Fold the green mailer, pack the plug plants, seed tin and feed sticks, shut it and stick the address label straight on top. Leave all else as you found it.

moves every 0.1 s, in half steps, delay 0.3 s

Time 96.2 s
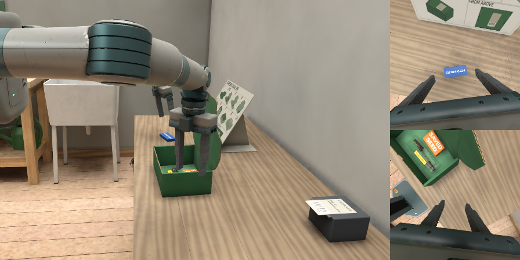C517 R501599469500600500585500447066e467511393 L472610642518598510548500412128e378526654

hold
R499498499500500500497
hold
R499498499500500500497
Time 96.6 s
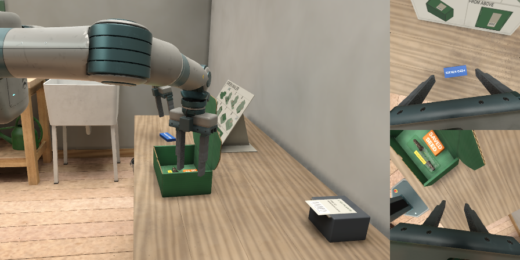C517 R501599469500600500585500447060e467511393 L472610642518598510548500412128e378526654

hold
R497498497500500500497
hold
R497498497500500500497 L499498499
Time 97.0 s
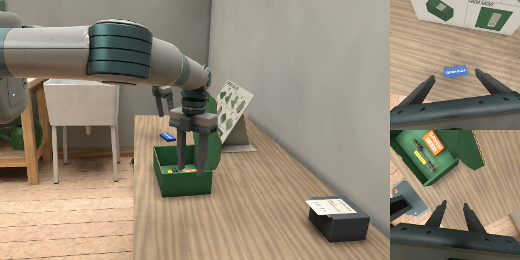C517 R501599469500600500585500447054e468511393 L472610642518598510548500412128e378526654

L499512499
L499532499
L499560499501502501500
L501580499
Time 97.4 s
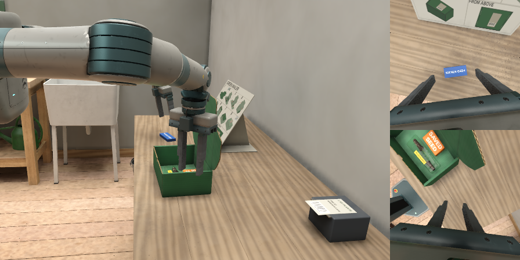C517 R501599469500600500585500447048e468511393 L472610642518598510548500412128e378526654

L500586497
R499500499500500500497 L499580499501500499500
L497564497
L497548497
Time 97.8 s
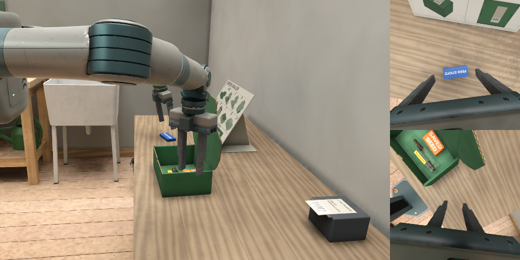C517 R501599469500600500585500447048e468511393 L472617642518598510548500412128e380529653

L499528499
hold
R500498497
L499498499500500500497
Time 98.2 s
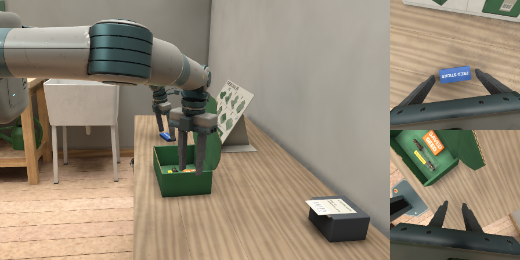C517 R501599469500600500585500447045e468511393 L473631642518598510548500412128e382534652

hold
hold
L497496497500500500497
hold
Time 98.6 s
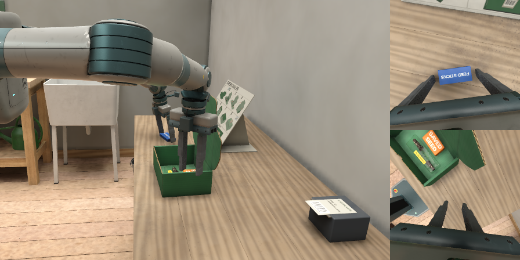C517 R501599469500600500585500447045e468511393 L473633642518598510548500412128e382535651

L499496499500500500497
L499496499
L499496499500500500497
hold
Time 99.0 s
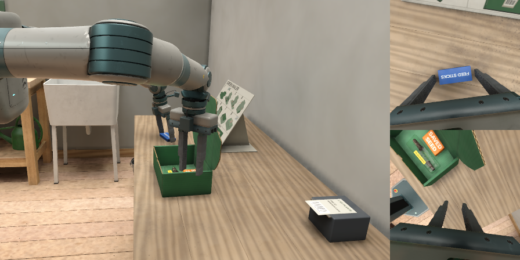C517 R501599469500600500585500447045e468511393 L472633642518598510548500412122e382535651

L499498499500500500497
hold
L499498499501500499497
hold
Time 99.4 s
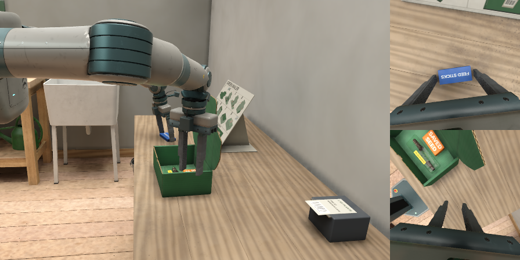C517 R501599469500600500585500447045e468511393 L472633642518598510548500412116e382535651

L497496497500500500497
hold
L499496499500500500497
hold
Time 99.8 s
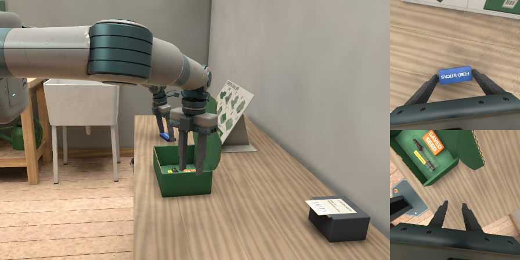C517 R501599469500600500585500447045e468511393 L473633642518598510548500412110e382535651

L500498497500500500497
L500498497500500500500
L499498499500500500497
hold
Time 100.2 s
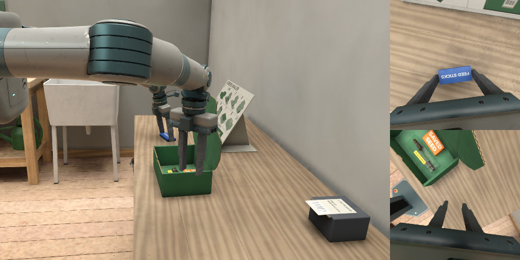C517 R501599469500600500585500447045e468511393 L472633642518598510548500412104e382535651

hold
hold
hold
L499472499
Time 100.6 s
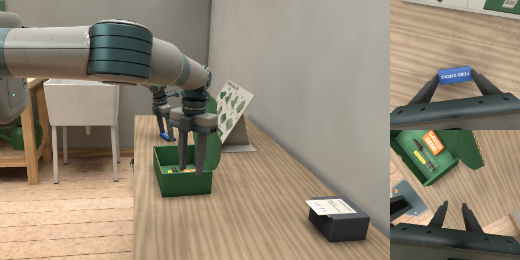C517 R501599469500600500585500447045e468511393 L473633642518598510548500412099e382535651

L500442494
L502404486
L505386467500502500500
R497498497 L511392434500504500500e514458499
L516412401500508500500
L519436377500508500500
